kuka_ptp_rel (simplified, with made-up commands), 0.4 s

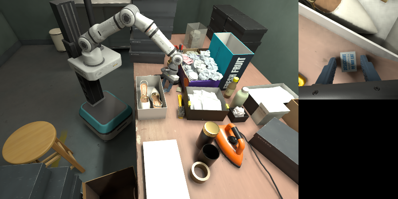R joints -21 53 78 -19 62 -47, 652 157 21, -6 -33 -94, -98 20 -1, 47. Torso joints 459. Camera 1059 -532 742, -43 53 -73, 77 64 2

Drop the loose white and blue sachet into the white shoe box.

PTP_REL {A1 0.05, A2 1.13, A3 -0.33, A4 -0.13, A5 -0.71, A6 0.22}
